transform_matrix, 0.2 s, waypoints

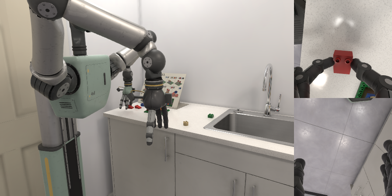R 463 -231 198, 0 0 -100, 0 100 0, 126, tips 0 -75 145, 23 74 147, 0 74 147, -23 74 147. L 56 585 65, 0 -3 -100, 16 99 -3, 25, tips 0 21 144, 23 -85 142, 0 -21 146, -23 -78 145. Base. Camera 633 -903 468, -27 94 -22, 96 27 -3
right matrix: -1.000 0.001 -0.002 0.463 0.001 1.000 -0.001 -0.231 0.002 -0.001 -1.000 0.198; gripper: 0.126; thumb: 0.000 -0.075 0.145; index: 0.023 0.074 0.147; middle: 0.000 0.074 0.147; ring: -0.023 0.074 0.147
left matrix: -0.986 0.165 0.005 0.056 0.165 0.986 -0.028 0.585 -0.009 -0.027 -1.000 0.065; gripper: 0.025; thumb: 0.000 0.021 0.144; index: 0.023 -0.085 0.142; middle: 0.000 -0.021 0.146; ring: -0.023 -0.078 0.145
base: 0.000 0.000 0.000

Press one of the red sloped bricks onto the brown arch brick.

right matrix: -1.000 0.001 -0.001 0.462 0.001 1.000 -0.001 -0.231 0.001 -0.001 -1.000 0.198
left matrix: -0.891 0.454 -0.005 0.096 0.454 0.891 -0.029 0.604 -0.008 -0.028 -1.000 0.082; gripper: 0.010; thumb: 0.000 -0.006 0.132; index: 0.023 -0.084 0.143; middle: 0.000 0.019 0.124; ring: -0.023 -0.077 0.146
